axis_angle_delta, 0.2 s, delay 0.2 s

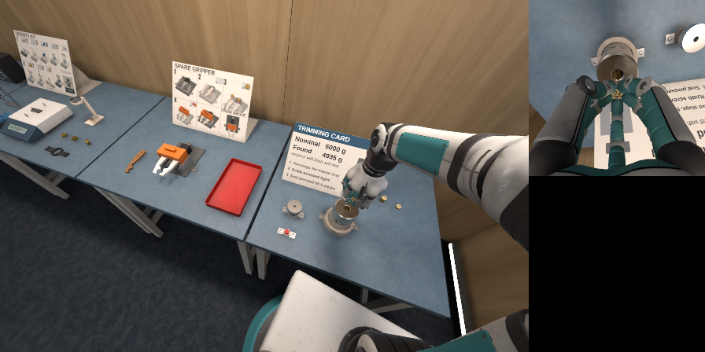R 439 146 175, 0 0 -100, 83 56 0, 14, tips 0 -14 146, 14 -5 147, 9 12 147, -9 13 146, -14 -5 147. Base. Camera 5 224 750, 52 29 -80, 49 -87 0

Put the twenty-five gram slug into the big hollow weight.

position: -0.2 0.0 -2.1; gripper: 0.0; thumb: 0.0 1.1 -0.6; index: -1.7 0.6 -1.0; middle: -1.1 -1.4 -1.0; ring: 1.0 -1.3 -0.9; little: 1.7 0.6 -1.0
base: 0.0 0.0 0.0
